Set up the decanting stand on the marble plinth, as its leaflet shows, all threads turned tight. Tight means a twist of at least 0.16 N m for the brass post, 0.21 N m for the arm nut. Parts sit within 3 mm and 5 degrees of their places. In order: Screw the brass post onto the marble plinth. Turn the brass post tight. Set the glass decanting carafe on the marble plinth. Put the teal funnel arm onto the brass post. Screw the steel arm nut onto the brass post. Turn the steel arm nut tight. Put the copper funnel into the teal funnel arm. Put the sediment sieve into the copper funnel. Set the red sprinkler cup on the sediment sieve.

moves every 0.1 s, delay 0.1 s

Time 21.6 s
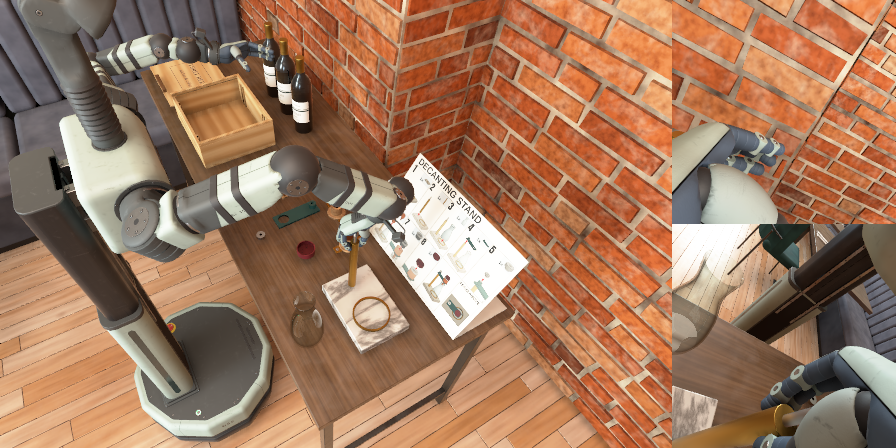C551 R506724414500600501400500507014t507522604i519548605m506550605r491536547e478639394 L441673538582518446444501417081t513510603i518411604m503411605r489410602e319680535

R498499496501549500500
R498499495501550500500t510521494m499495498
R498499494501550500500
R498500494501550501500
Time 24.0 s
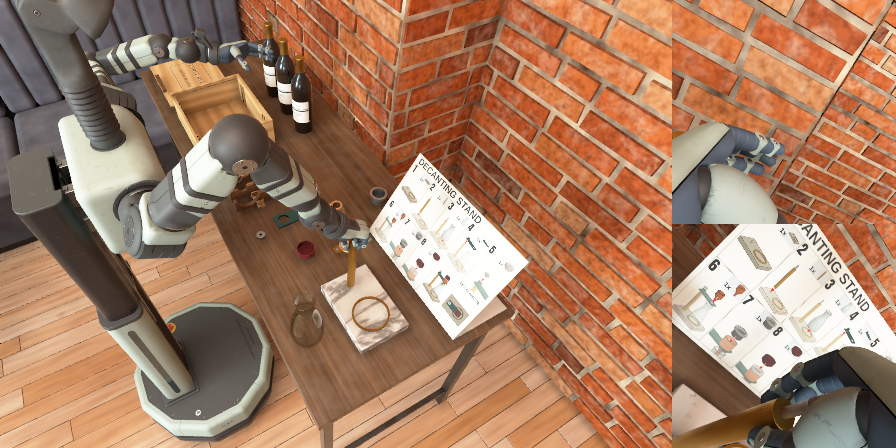C551 R506724415499600500596501528014t514524604i522552606m505550605r491536547e460613381 L441673538582518446444501417081t513510603i518411604m503411605r489410602e319680535

R499497500501549499500
R498497500501550499500
R498497500502546499500
R498497500502530499500
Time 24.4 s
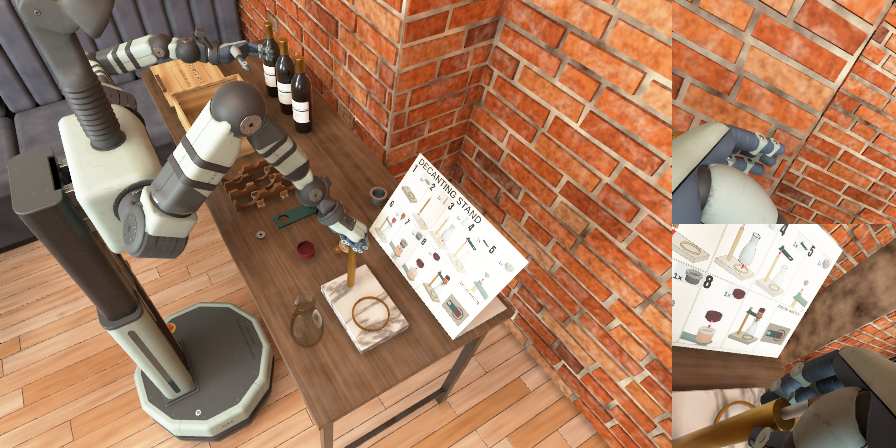C551 R506725414499600500592501460014t513524605i522551606m505550605r491536547e456614404 L441673538582518446444501417081t513510603i518411604m503411605r489410602e319680535

R498497500501512500500
hold
hold
R500497500500502500500
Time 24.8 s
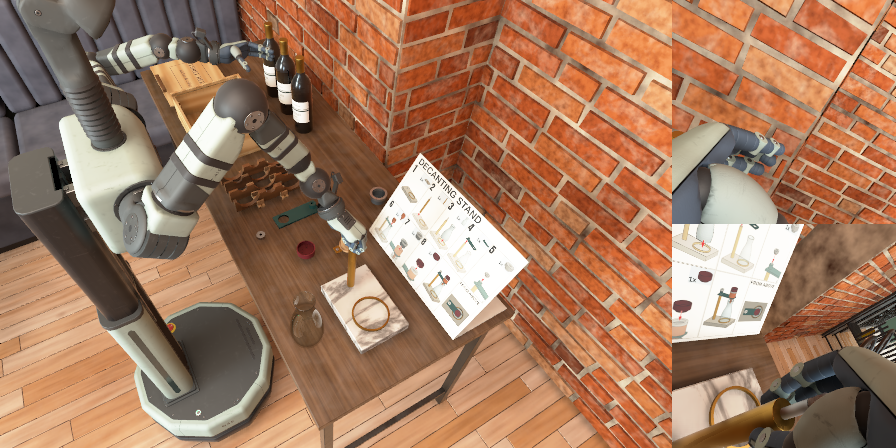C551 R506725414499600500583501444014t513524605i522551606m505550605r491536547e455617410 L441673538582518446444502417081t513510603i518411604m503411605r489410602e319680535

R500497500500504500500
R500497500501508500500
R500497500501515500500
R500498500501530500500
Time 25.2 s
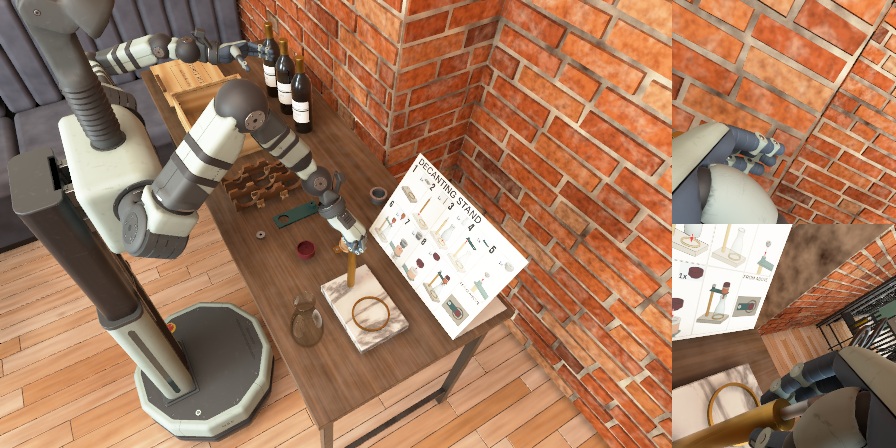C551 R506725414499600500577501437014t513524605i521551606m504550605r491536547e456617411 L441673538582518446445502417081t513510603i518411604m503411605r489410602e319680535

R499498500502546500500
R499498500502554500500
R499498499502556500500
R498498499502556500500
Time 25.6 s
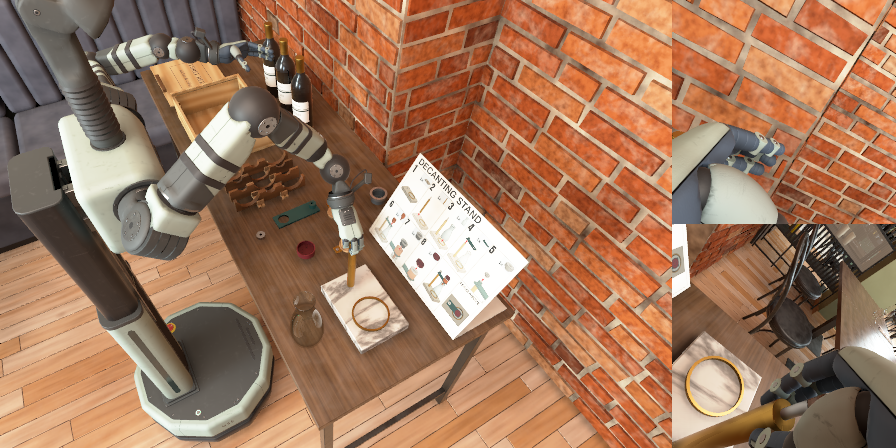C551 R506725414499600500523500403014t513524605i521551606m504550605r491536547e459624415 L441673538582518446445501417081t513510603i518411604m503411605r489410602e319680535

R498498500502556500500
R498498500502556501500
R498499500502555501500
R498499500502555500500
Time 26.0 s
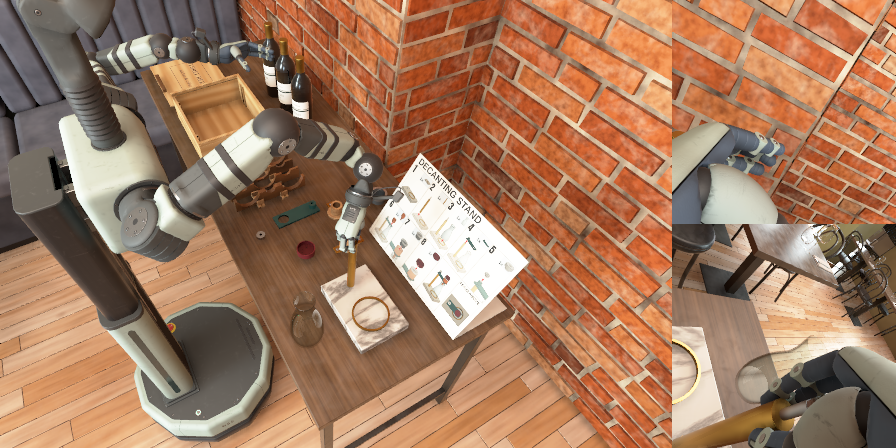C551 R506724414499600500445500416014t513524605i522551606m505550605r491536547e467637417 L441673538582518446445501417081t513510603i518411604m503411605r489410602e319680535

R498499500502552500500e517521485
R498499499501532501500
R498498499500512501500
hold
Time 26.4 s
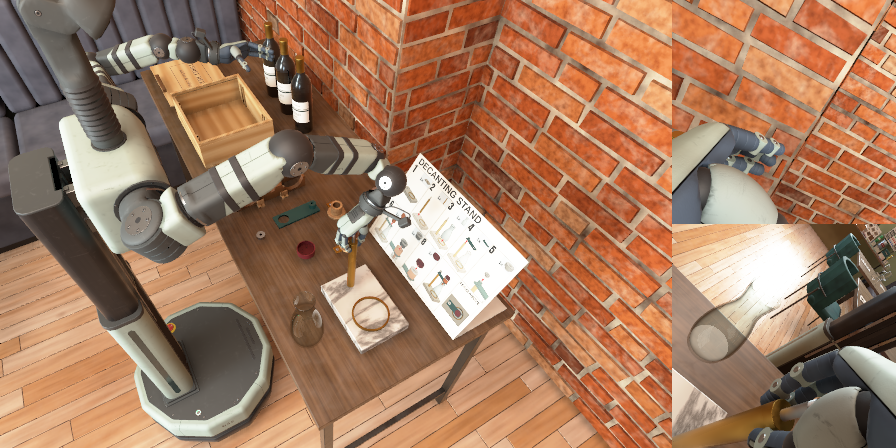C551 R506724414499600500408499461014t513524605i521550606m505550605r491536547e474645413 L441672537582518446445502417081t513510603i518411604m503411605r489410602e319680535

hold
R498500499t503514497i497489496m500496499
R498500499501499500500t501505499i499496499m500499500
R498499499t499500500i500501500m500501500
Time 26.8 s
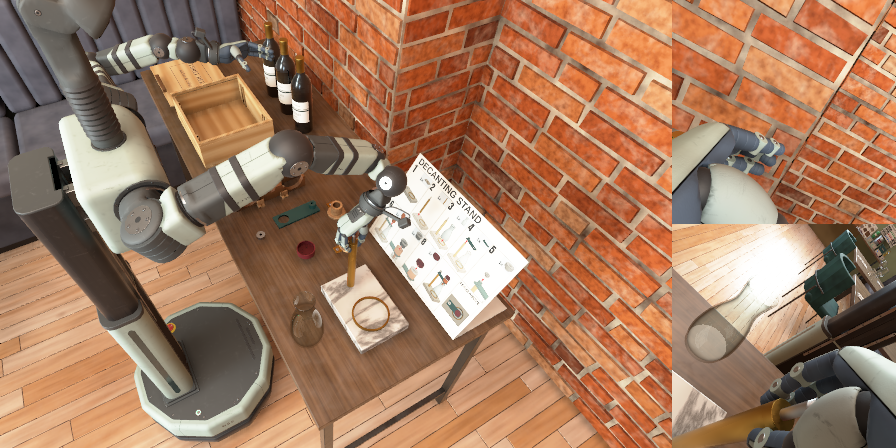C551 R506724414499600500407499462014t514523605i521551606m505549605r491536547e474646413 L441673538582518446444502417081t513510603i518411604m503411605r489410602e319680535

Rt499500500
Rt500500499i500501500m500501500
Rt500499500m500502500
Rt500497500i500503500m500503500
Rt499494500i500508499m500508500r500499502
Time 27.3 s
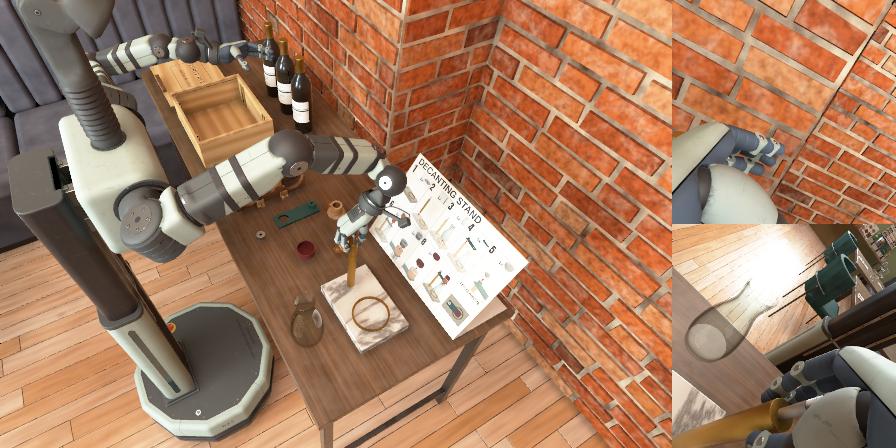C551 R506724414499600501408499462019t514521605i522553606m505551605r491536547e474646412 L441673538582518446444501417081t513510603i518411604m503411605r489410602e319680535

Rt499493499i499511499m500510500r500499504
Rt499496499i498507499r500499504
Rt499500500m501504500r500499505
Ri499500500r500499504
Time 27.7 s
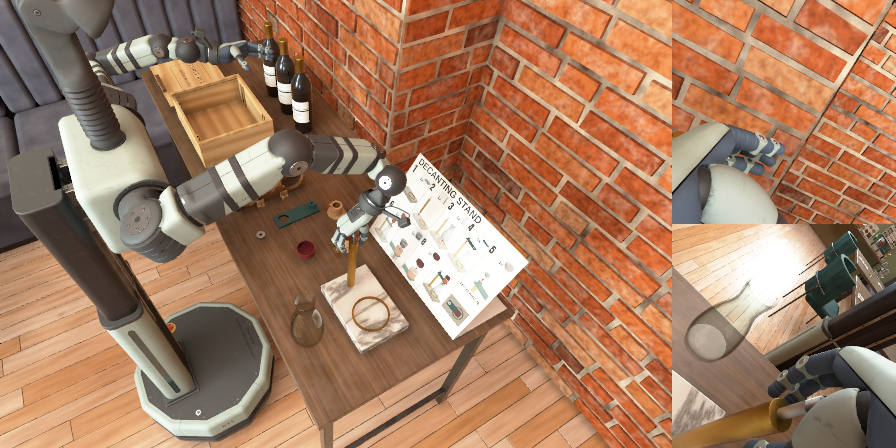C551 R506724414499600501408499461034t513515604i521562605m505561605r491535551e474646413 L441673538582518446445501417081t513510603i518411604m503411605r489410602e319680535

R499500498500499500500r500499503
R498500498500492500500t500501500r500500502
R498500498500483499500
R498499498500467499500
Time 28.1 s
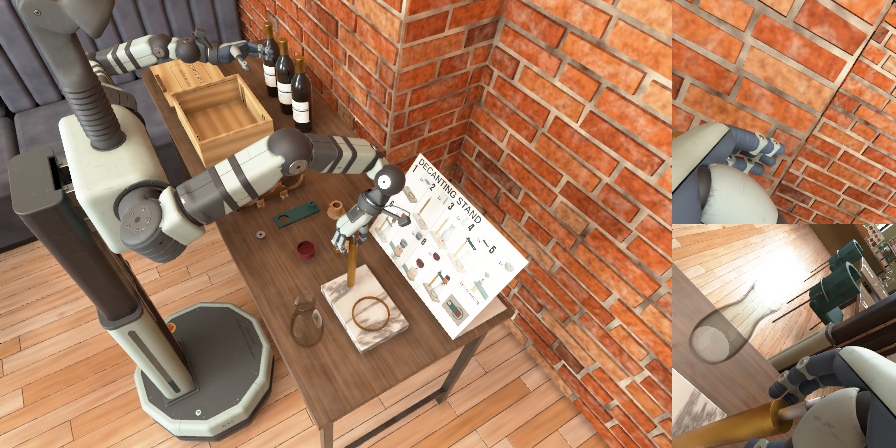C551 R506724414499600501413500451033t512516605i520562605m506562605r491534555e473644414 L441673538582518446444501417081t513510603i518411604m503411605r489410602e319680535

R499499498499452499500
R500499498498445499500
R500499498498444500500e478472509
R501499497499444500500
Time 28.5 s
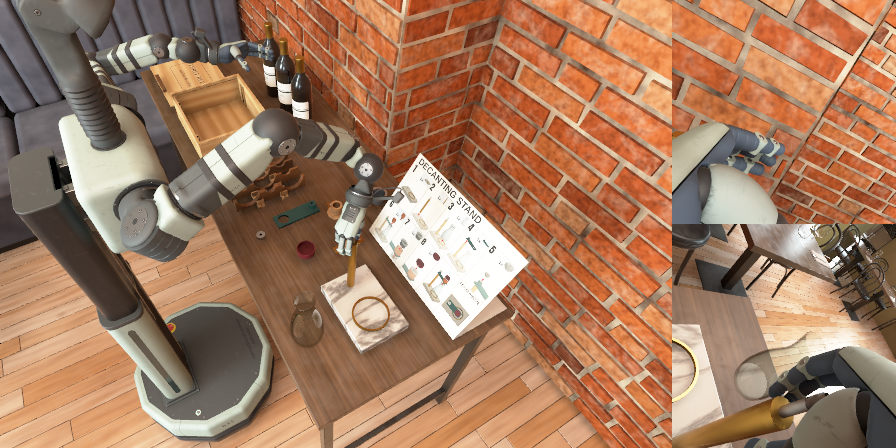C551 R506724414499600500469500405033t512517605i520562605m506562605r491534555e465634418 L441673538582518446444501417081t513510603i518411604m503411605r489410602e319680535

R501499497499444499500
R501499498499444499500
R501499499499444499500
R502499499499444499500
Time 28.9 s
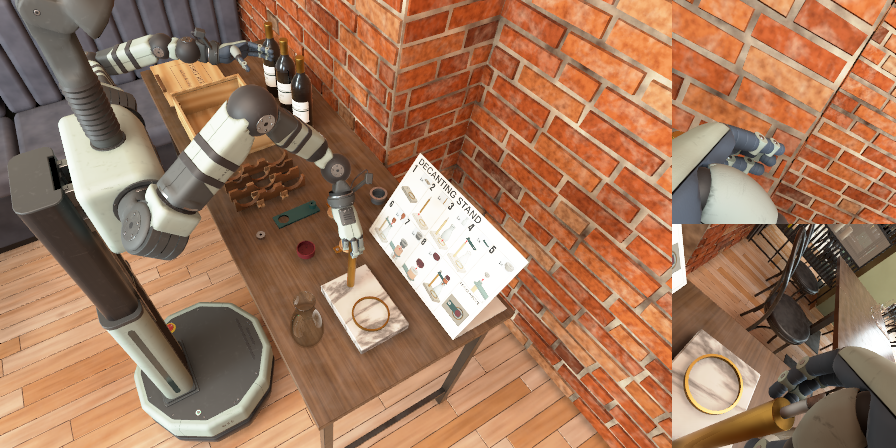C551 R506725414499600500540501408033t512517605i520562605m506562605r491534555e459624416 L441673538582518446444502417081t513510603i518411604m503411605r489410602e319680535

R502499499499444499500
R502500499499444500500
R502500498499445500500
R501500498499449500500
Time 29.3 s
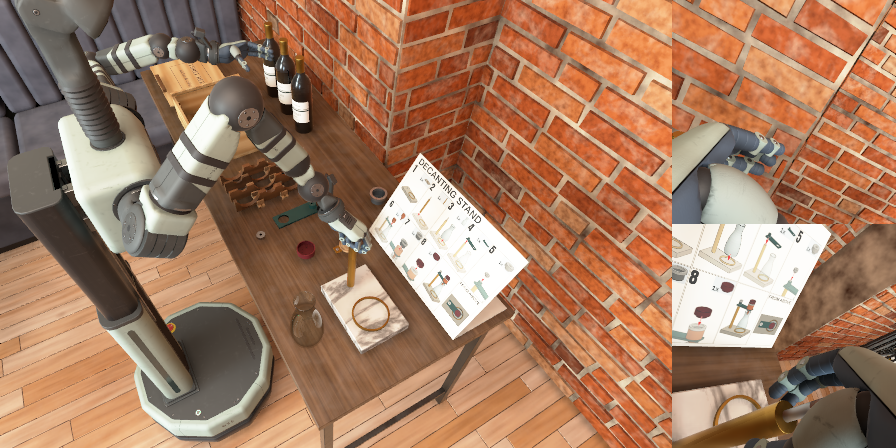C551 R506725415499600500594501467033t512517605i520562605m506562605r491534555e454615409 L441673538582518446444501417081t513510603i518411604m503411605r489410602e319680535

R501500497499453499500e509494453
R501500497499455500500
R500500498499455500500
R500500498499454500500
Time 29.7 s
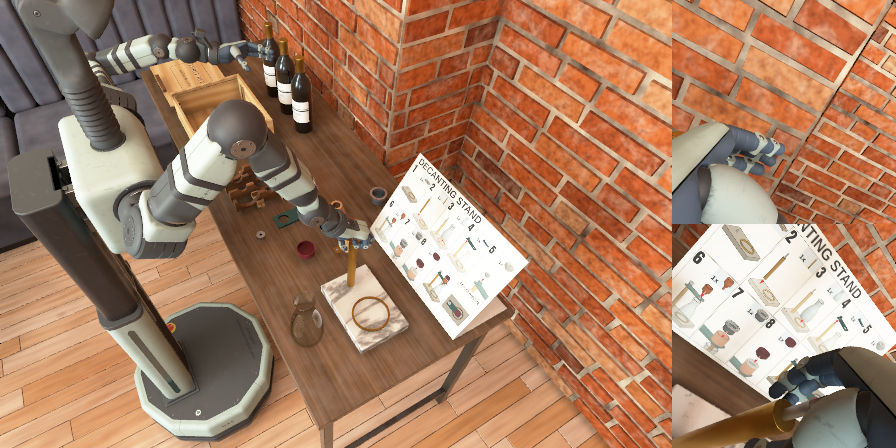C551 R507724415499600500591501541033t512517605i520562605m506562605r491534555e459613383 L441673538582518446444501417081t513510603i518411604m503411605r489410602e319680535

R500501498499449500500
R500501498499446501500
R499501498499444501500
R498500499499443500500
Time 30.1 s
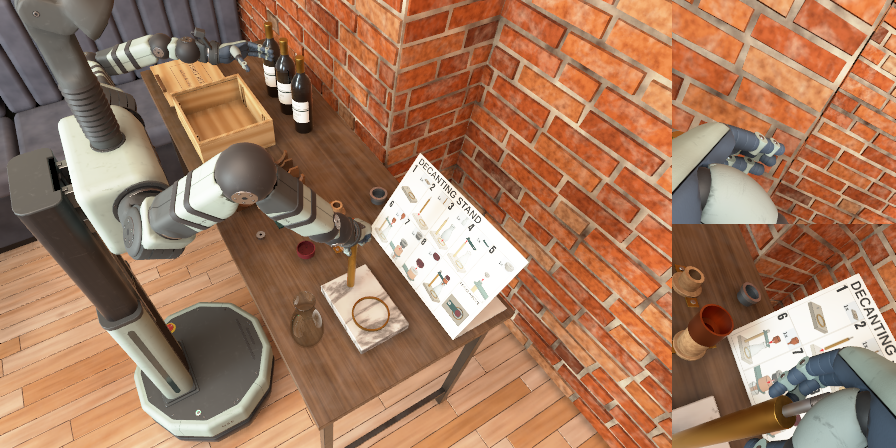C551 R507725415499600500547500588033t512517605i520562605m506562605r491534555e463618371 L441672538582518446444502417081t513510603i518411604m503411605r489410602e319680535

R498500500499442500500
R498500500499443500500
R498500500499444501500
R497500500499443501500
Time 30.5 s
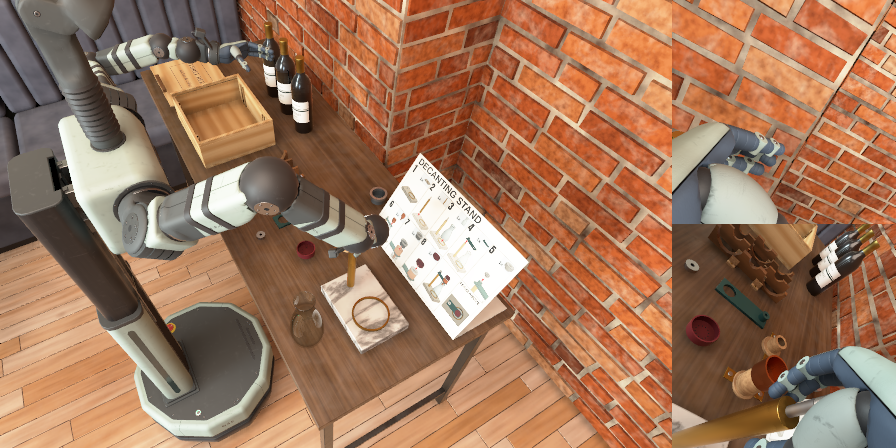C551 R506725415500600501457499590033t512517605i520562605m506562605r491534555e473629375 L441673538582518446445501417081t513510603i518411604m503411605r489410602e319680535

R497500499499444501500
R497499499499444501500
R497499499499444500500
R497499499499444500500
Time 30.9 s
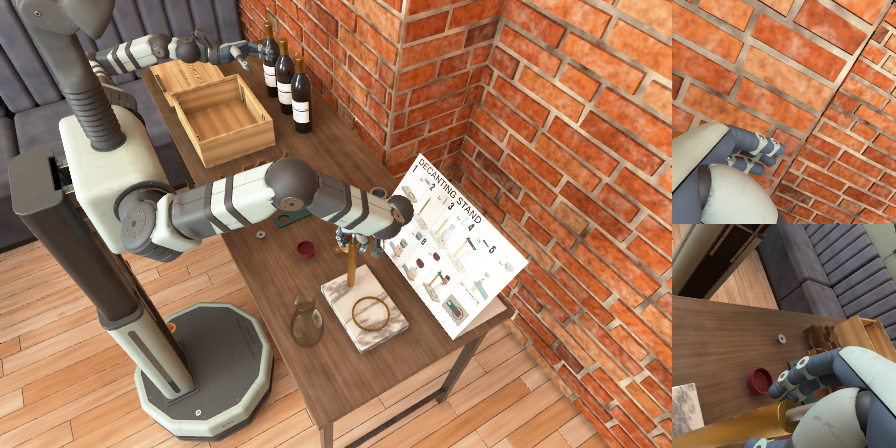C551 R506725414499600501408499540033t512517605i520562605m506562605r491534555e478637384 L441673538582518446445501417081t513510603i518411604m503411605r489410602e319680535

R497499499499444500500
R498500499498444500500
R498500500498444500500e484506559
R498500500499448500500e473503566
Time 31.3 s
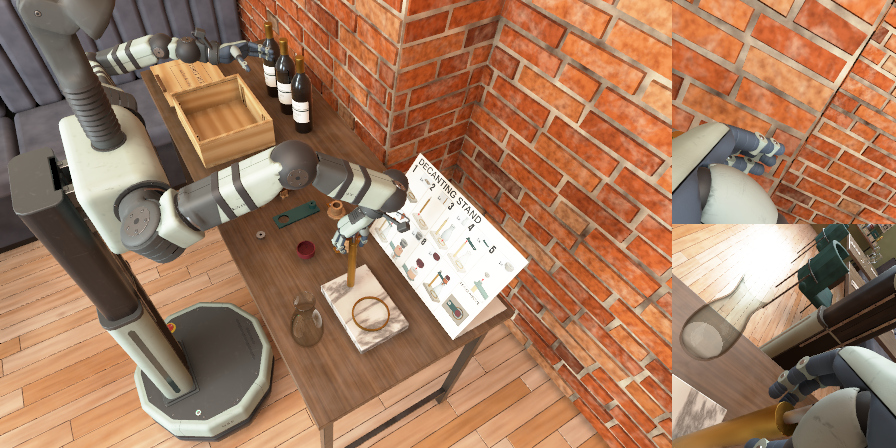C551 R506725414499600500408500460033t512517605i520562605m506562605r491534555e477642401 L441673538582518446445502417081t513510603i518411604m503411605r489410602e319680535

R499498500500466500500
R498498499500487500500
hold
R501501496500500500500
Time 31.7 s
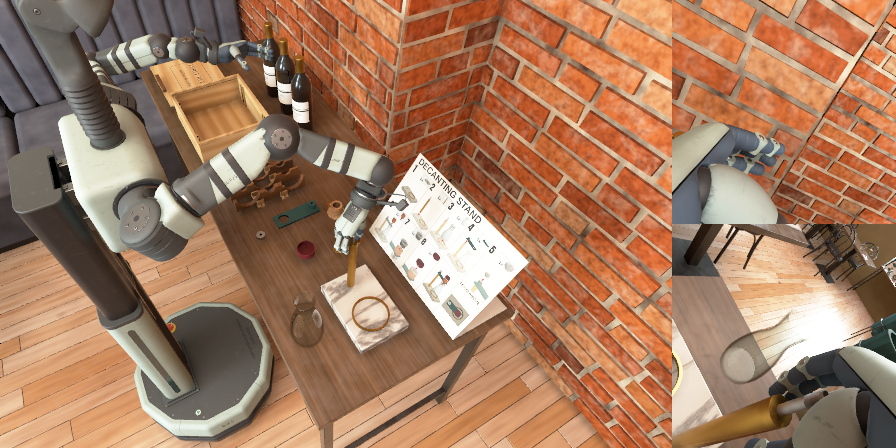C551 R505724414499600501431500427033t512517605i520562605m506562605r491534555e468643420 L441673538582518446445501417081t513510603i518411604m503411605r489410602e319680535

hold
hold
hold
hold
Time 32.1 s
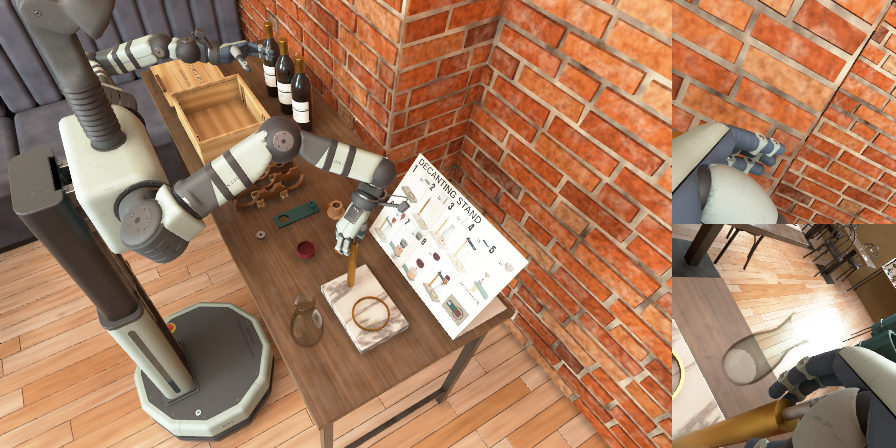C551 R506725414499600500431500427033t512517605i520562605m506562605r491534555e469643420 L441673538582518446444501417081t513510603i518411604m503411605r489410602e319680535

R498499498
hold
R499500498
R499500499
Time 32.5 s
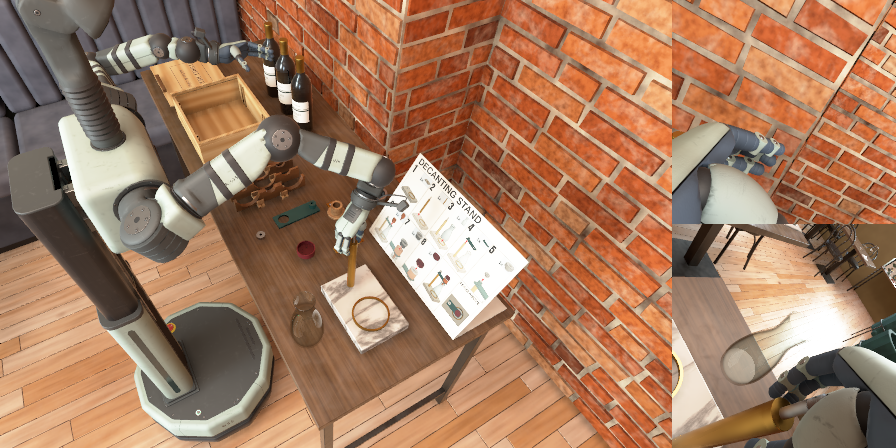C551 R506725414499600500431500427033t512517605i520562605m506562605r491534555e468643420 L441673538582518446445502417081t513510603i518411604m503411605r489410602e319680535

hold
hold
Rt500504500i500497500m500497500
Rt500506500i500496500m500495500
Ri500496500m500495500
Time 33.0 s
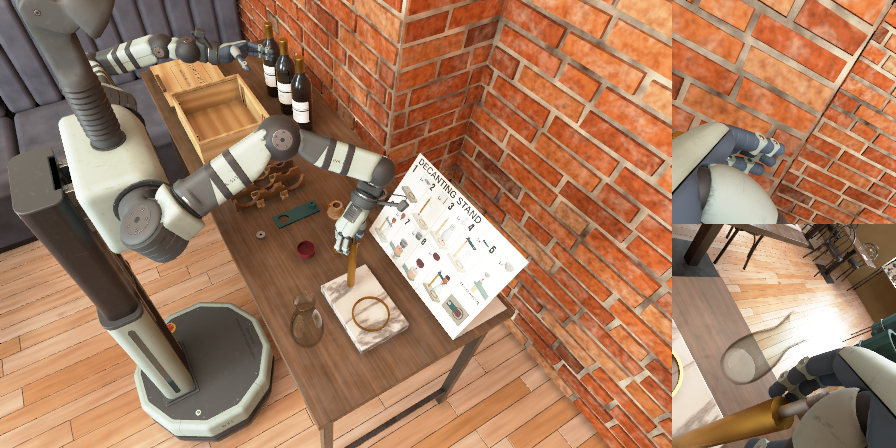C551 R506725414499600500431500427032t512517605i520562605m506561605r491534555e468643420 L441673538582518446444501417081t513510603i518411604m503411605r489410602e319680535

Rt500505500i500496500m500495500
Rt500505500i500496500m500495500
Rt500502500i500496500m500495500
Rt500499500i500496500m500495500
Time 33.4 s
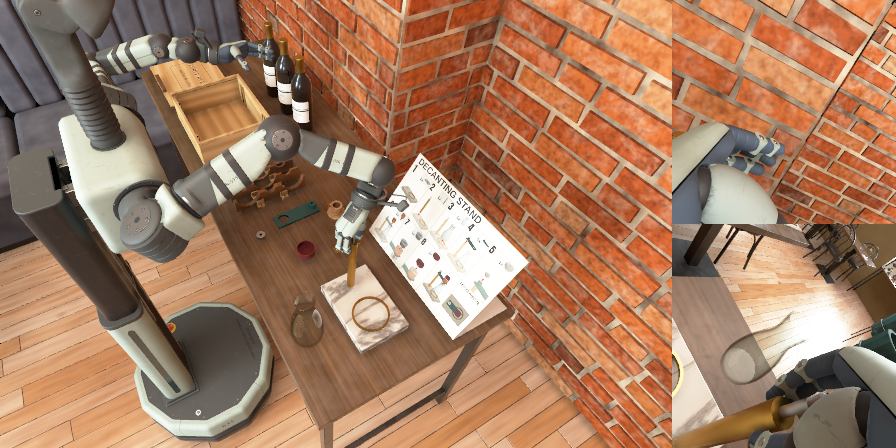C551 R506725414499600500431500427019t512523605i520556605m506554605r491534555e468643420 L441673538582518446444501417081t513510603i518411604m503411605r489410602e319680535

Ri500495500m500495500
Ri500501500m500495500
Rt501504499i500499499m500499499
Rt501510498i499498499m500498499r500500499
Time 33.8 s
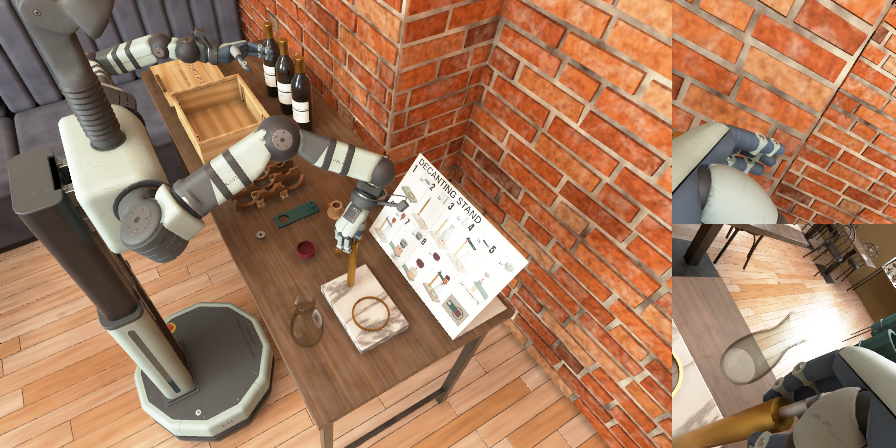C551 R506725414499600500431500427018t512521605i520553606m506550606r491534555e468643420 L441673538582518446444502417081t513510603i518411604m503411605r489410602e319680535

Rt501513497i499495499m499497498r500500497
R499500498500501500500t501511497
R499500497500502500500t501509498m499495498
R499500497500506500500m500496498r500500498
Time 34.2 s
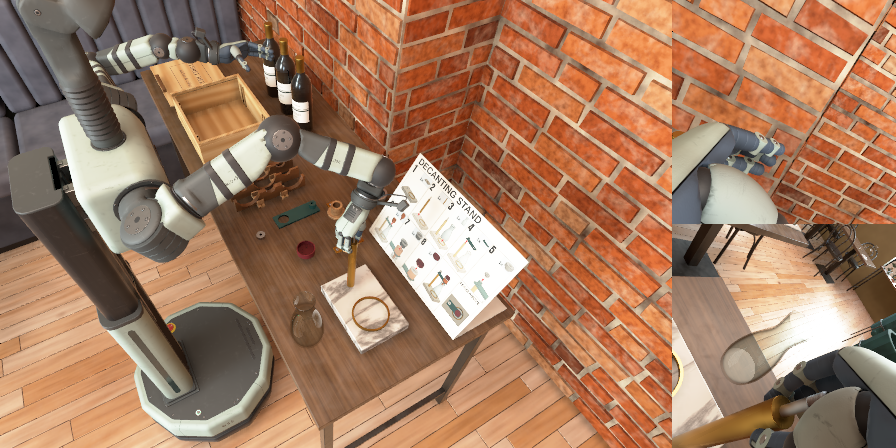C551 R506725414499600500431500428015t512524604i520554605m505550605r491534553e469643420 L441673538582518446444501417081t513510603i518411604m503411605r489410602e319680535

R499500497500512500500r500500498
R499500497501524499500
R499501497501540499500t502510498i499495499r500500498
R499500497501552500500t503512497r500500498
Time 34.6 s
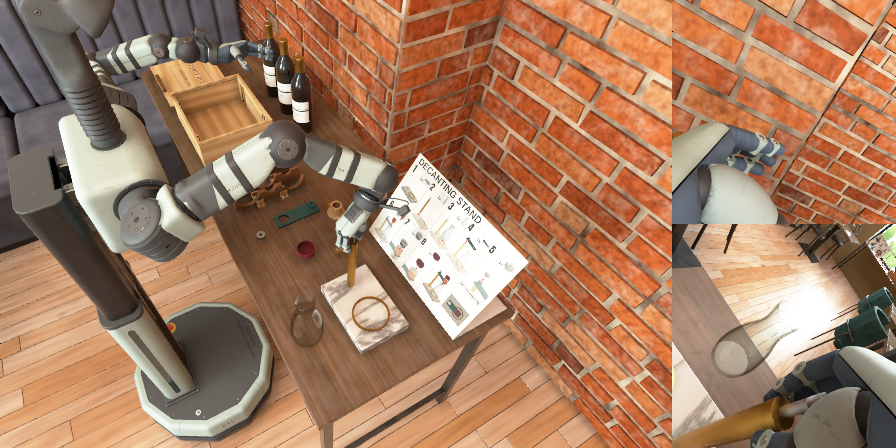C551 R506725414500600500419500442014t511524605i520553605m505549605r491534551e472642413 L441673538582518446444501417081t513510603i518411604m503411605r489410602e319680535

R499500496502556501500t503514496i499495498m500496498r500501498
R499501496502557500500i499495498r500501498
R499501497501557500500t505514496
R499501497501557500500t506514496m500495498r500501499
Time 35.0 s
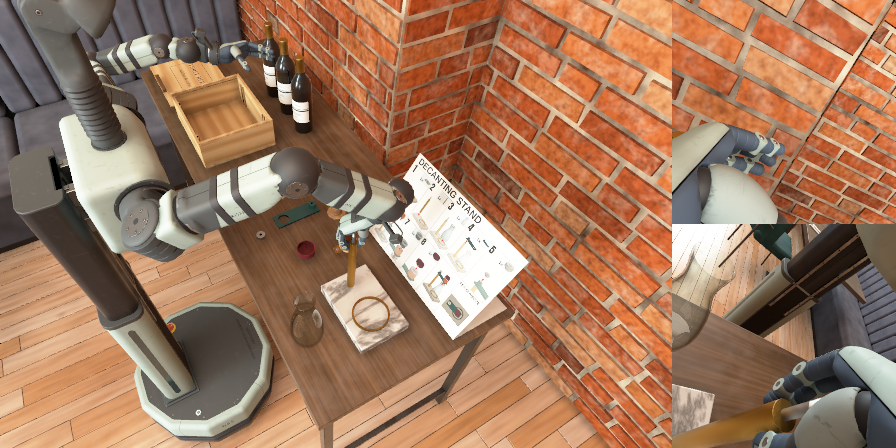C551 R506725415500600501401500514014t509524604i520552605m505550605r491535548e478639391 L441673538582518446444501417081t513510603i518411604m503411605r489410602e319680535

R499501496501557500500t507514496r500501499
R499501496501558500500e486479463
R499501496501557501500
R499501496501557500500
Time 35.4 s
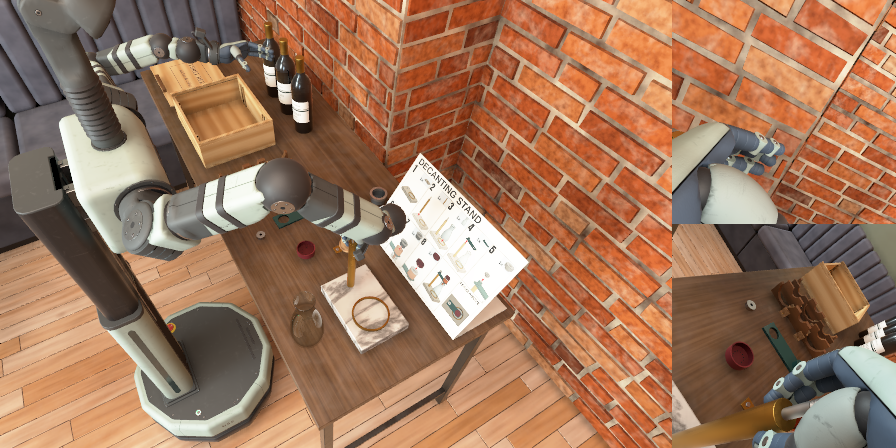C551 R507724416500600501443499582014t510525604i520553605m505550605r491536547e474631375 L441673538582518446444501417081t513510603i518411604m503411605r489410602e319680535

R499501496500557500500
R498501497500557500500
R498501497501557500500t505512497i499492498m500494498
R498501498501557499500
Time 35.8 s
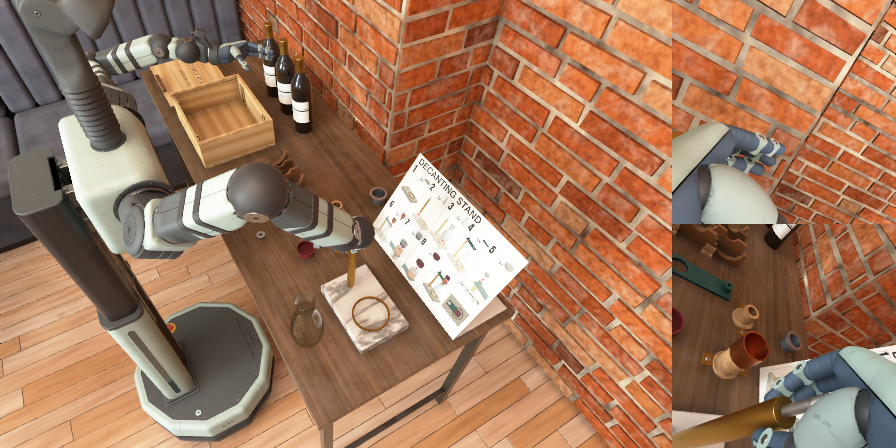C551 R507725416499600500521500598014t512525604i520554605m505550605r491536547e467622366 L441672538582518446444502417081t513510603i518411604m503411605r489410602e319680535

R499500499501555499500
R499500499501553499500e494486536
R499499500501550499500
R499499501501547499500
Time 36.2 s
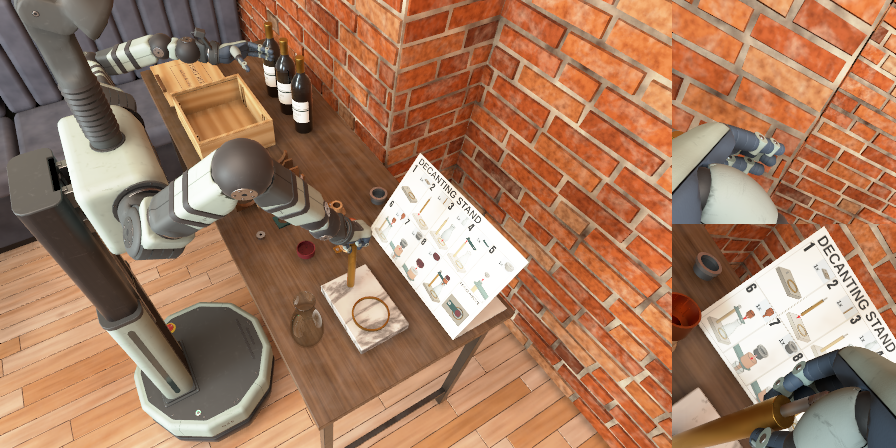C551 R507725415499600501584501554014t513525604i520553605m505549605r491536547e462616373 L441672537582518446444502417081t513510603i518411604m503411605r489410602e319680535

R499499502501546499500
R499498502501547499500
R499498502501550499500
R499499502501554499500
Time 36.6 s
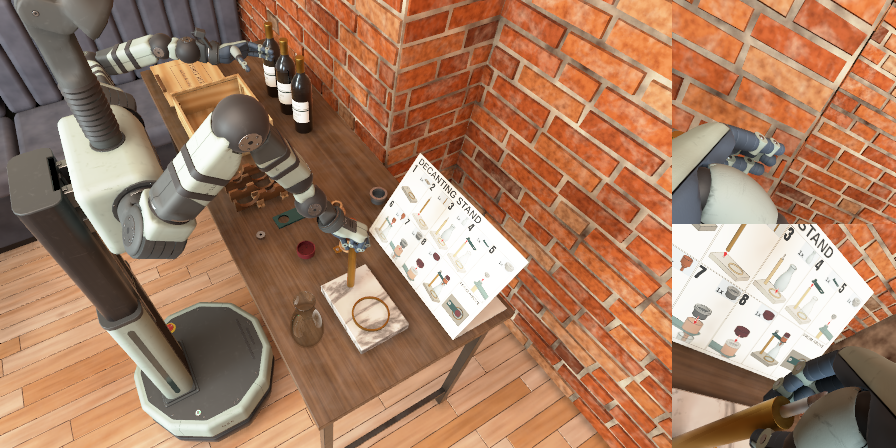C551 R506725414498600500599502489014t512524605i520553605m505549605r491536547e458614397 L441673538582518446444502417081t513510603i518411604m503411605r489410602e319680535

R499499502501557499500
R499499502501557499500
R500499501501557499500
R500499501502556499500
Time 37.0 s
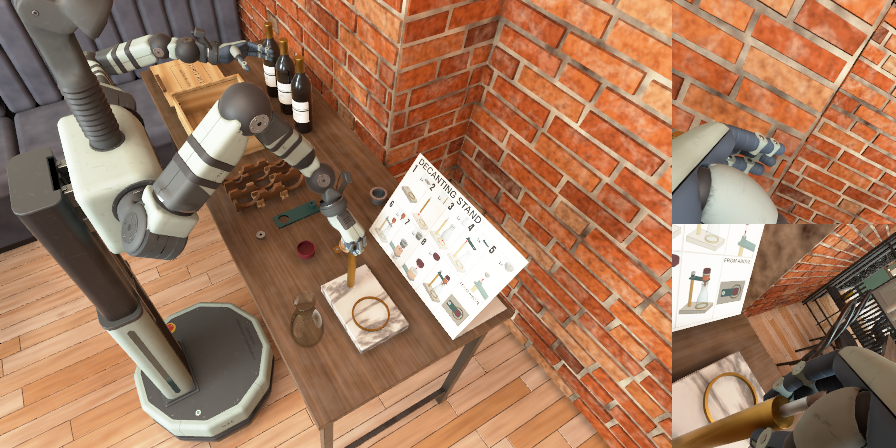C551 R506725414499600500561501421014t512525605i520553605m505549605r491536547e458621412 L441672538582518446445502417081t513510603i518411604m503411605r489410602e319680535

R499499500502556499500
R499500500501556500500
R499500500501557500500
R499500500501557500500
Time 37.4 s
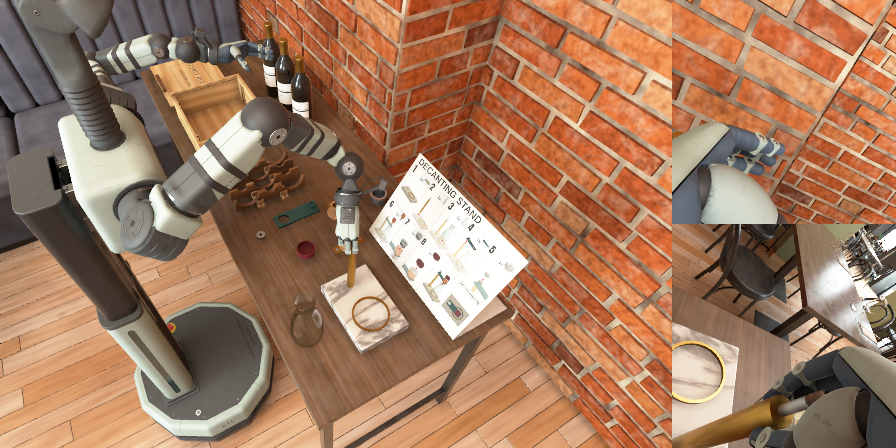C551 R506725414499600500485500401014t513525605i520553605m505549605r491536547e465632417 L441673538582518446445501417081t513510603i518411604m503411605r489410602e319680535

R499500499502557500500t502513496
R499500499502556500500e517522486
R498500498501544500500
R498500497500522501500
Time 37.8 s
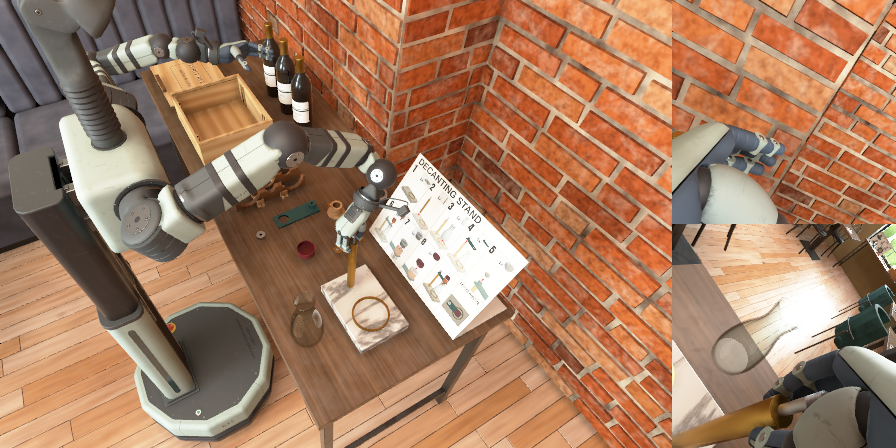C551 R506725415500600501417500445014t514525605i520553605m505548605r491536547e472644414 L441673538582518446445501417081t513510603i518411604m503411605r489410602e319680535

Rt502514496m500497499
hold
hold
Rt501507498i499497499m500499499
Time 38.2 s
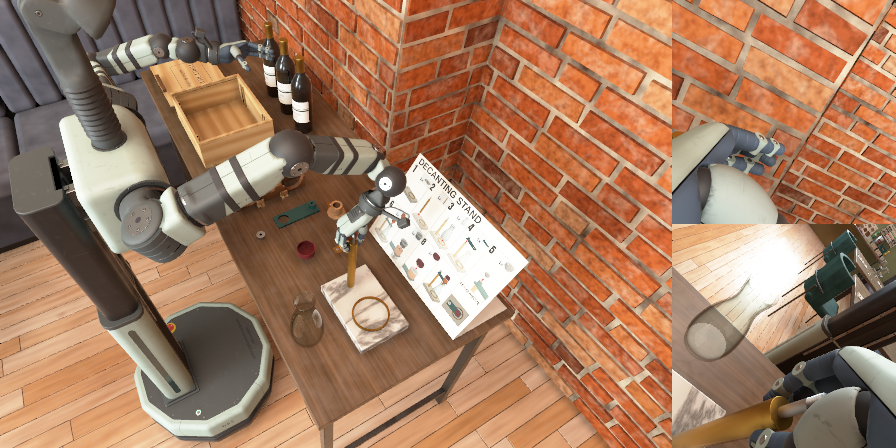C551 R506725415499600500407499462014t512524605i520552605m505548605r491536547e474645412 L441673538582518446445501417081t513510603i518411604m503411605r489410602e319680535

Rt500499500i500499500m500500499
Ri500501500m500501500
hold
Rt501500500i500502500m500502501
Ri500502500m500502500
